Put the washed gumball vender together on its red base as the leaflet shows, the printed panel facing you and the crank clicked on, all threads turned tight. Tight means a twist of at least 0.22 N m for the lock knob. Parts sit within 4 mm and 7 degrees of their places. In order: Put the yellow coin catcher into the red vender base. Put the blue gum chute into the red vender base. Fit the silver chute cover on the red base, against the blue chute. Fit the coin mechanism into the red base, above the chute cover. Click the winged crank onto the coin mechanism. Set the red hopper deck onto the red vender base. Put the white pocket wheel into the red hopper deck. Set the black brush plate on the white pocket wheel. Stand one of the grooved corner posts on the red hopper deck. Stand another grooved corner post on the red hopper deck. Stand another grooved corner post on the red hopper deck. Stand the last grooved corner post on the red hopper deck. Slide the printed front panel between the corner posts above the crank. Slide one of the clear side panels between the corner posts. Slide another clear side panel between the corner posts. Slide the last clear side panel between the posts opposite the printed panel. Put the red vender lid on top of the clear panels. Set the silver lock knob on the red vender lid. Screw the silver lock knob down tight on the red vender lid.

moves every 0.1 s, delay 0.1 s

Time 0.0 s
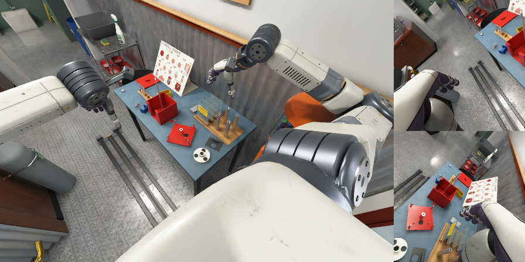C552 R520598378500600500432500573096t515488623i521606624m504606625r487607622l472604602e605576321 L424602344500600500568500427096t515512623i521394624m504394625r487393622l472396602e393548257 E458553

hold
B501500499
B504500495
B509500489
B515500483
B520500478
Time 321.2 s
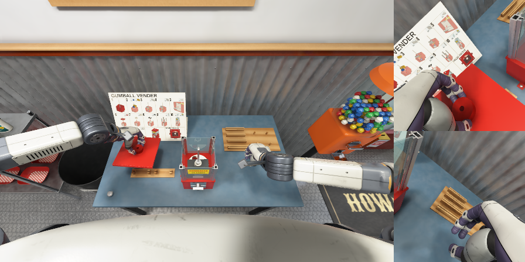C555 R556662323500600500499500600015t515532624i523562626m506562626r490540566l479539560e629581273 L437649331507597475473478406033t514478624i524431625m506430625r490457556l478458551e366572268 E500556

L539455481494501501500
L540456482494501501500
L543458484494501501500
L548462486495501501500
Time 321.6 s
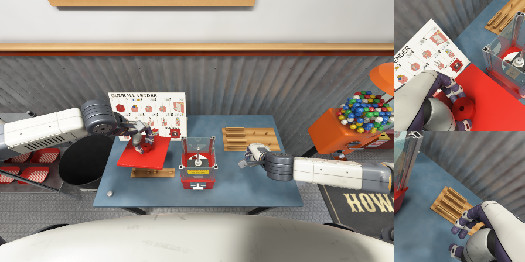C555 R556662323500600500499500600015t515532624i523562626m506562626r490540566l479539560e629581273 L449634324505595470472472408033t514478624i524431625m506430625r490457556l478458551e368570275 E500556

L553470490500500500500e530504544
L556478494507499498500e534507542
L559489499512498497500e538515540
L560498503514498496500e545521538
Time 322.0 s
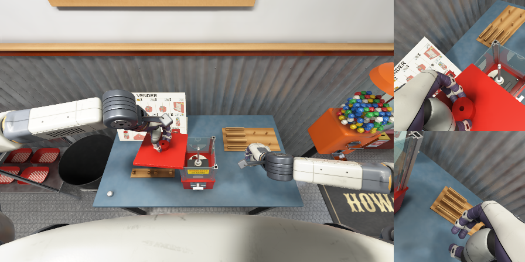C555 R556662323500600500499500600015t515532624i523562626m506562626r490540566l479539560e629581272 L471621320506596472472474407033t514478624i524431625m506430625r490457556l478458551e378572290 E500556

L559505507515497495500e549524534
L556507508515498495500
L544510506512498496500
L530511504508499498500
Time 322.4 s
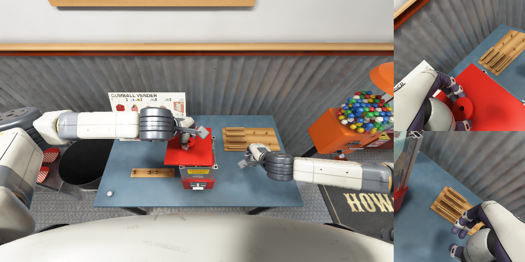C555 R556662323500600500499500600015t515532624i523562626m506562626r490540566l479539560e629581272 L494623324512599491474494403033t514478624i524431625m506430625r490457556l478458551e396580304 E500556

L514513502504499499500
L504512501
L499509500
hold
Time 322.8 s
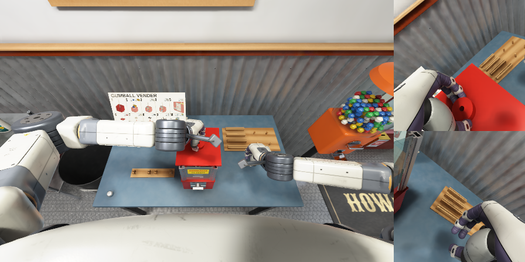C555 R555662323499600500499500600015t515532624i523562626m506562626r490540566l479539560e629581273 L500627325513599496475500403033t514478624i524431625m506430625r490457556l478458551e403586306 E500556

hold
hold
hold
L500500499
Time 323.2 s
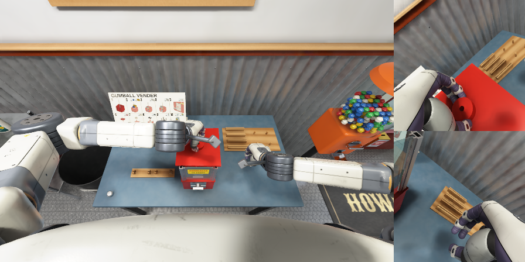C555 R555662323499600500499500600015t515532624i523562626m506562626r490540566l479539560e629581272 L499629325513599496475500403033t514478624i524431625m506430625r490457556l478458551e403586305 E500556

L500501500
L500503500500499501500
L501504500t503483496
L501506499501499502500
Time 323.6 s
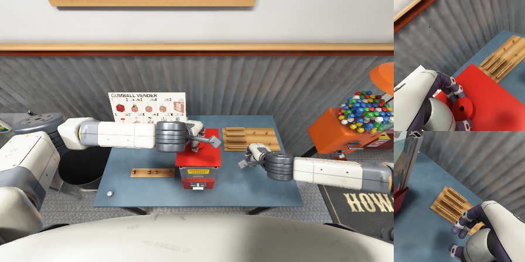C555 R556662323500600500499500600015t515532624i523562626m506562626r490540566l479539560e629581273 L500629325513599496476500403033t514478624i524431625m506430625r490457556l478458551e403587305 E500556

L501506500501499502500
L500506500
L500505500
L500506499
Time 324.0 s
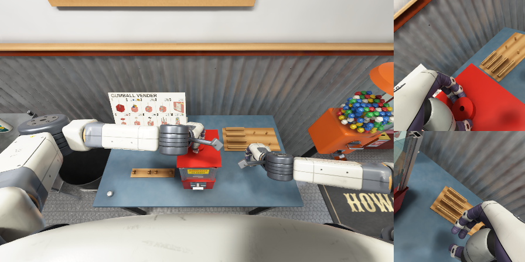C555 R555662323500600500499500600015t515532624i523562626m506562626r490540566l479539560e629581273 L500632325511599497477500403033t515478624i524431625m506430625r490457556l478458551e405588306 E500556

L500505500
L500504500e500499500
L500503500e500499500
Le500499500
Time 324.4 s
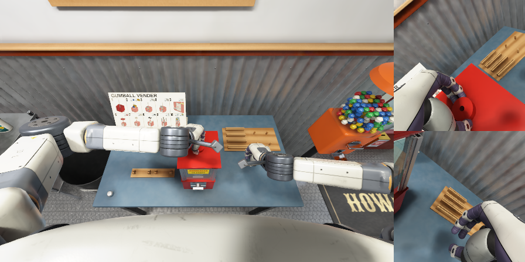C555 R556662323500600500499500600015t515532624i523562626m506562626r490540566l479539560e629581273 L500634325511599497477500403033t515478624i524431625m506430625r490457556l478458551e405589305 E500556

hold
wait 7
L499500499
L500502499
L500504499
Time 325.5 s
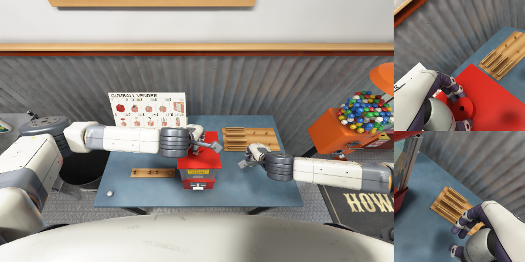C555 R556662323500600500499500600015t515532624i523562626m506562626r490540566l479539560e629581273 L499634325511599497477500403033t515478624i524430625m506430625r490457556l478458551e405589305 E500556

L500506500
L500506500500501500500
L500506500
L500507499
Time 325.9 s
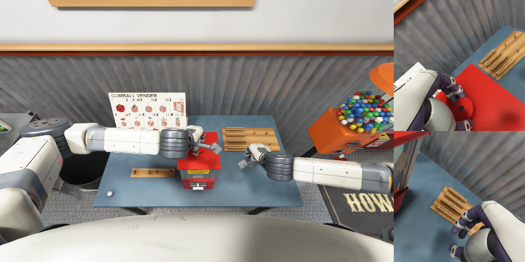C555 R556662323500600500499500600015t515532624i523562626m506562626r490540566l479539560e629581273 L500637325511599497476500403033t515478624i524431625m506430625r490457556l478458551e404590305 E500556

L500506499
L500506499
L500505500
L500504499
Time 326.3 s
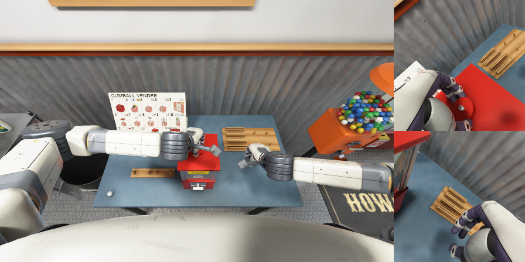C555 R556662323500600500499500600015t515532624i523562626m506562626r490540566l479539560e629581272 L500639325511599497476500403033t515478624i524430625m506430625r490457556l478458551e404591303 E500556

L500502499t501483496m501506498
hold
hold
hold
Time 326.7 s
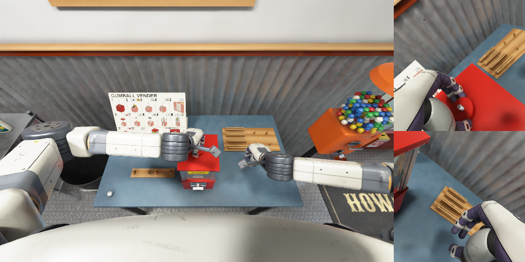C555 R556662323500600500499500600015t515532624i523562626m506562626r490540566l479539560e629581272 L500640325511599497476500403033t515478624i524430625m507430625r490457556l478458551e404592303 E500556

L500500499t501486497i498509498m500505498
Lt500495499i499504499m500502499
Lt500501500i500499500m500499500
L500500500t500503500i500497500m500497500
Lt500505500i500496500m500496500
L500500500t501510500i500489500m500490500r500501502l500501501
Lt501507500i500491500r500502506l501502505
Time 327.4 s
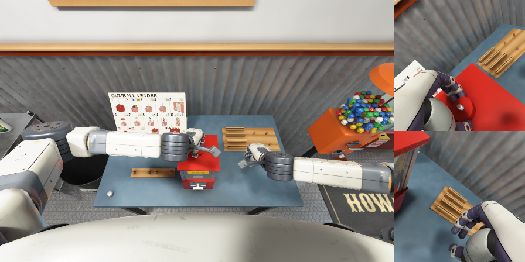C555 R556662323500600500499500600015t515532624i523562626m506562626r490540566l479539560e629581273 L500640325511599497476500403039t514481624i524427626m506427625r490457556l478458551e404592303 E500556

Lr500501504l500501504
Li500499500m500499500r500503504l500501503
Lr500502504l501502503
hold
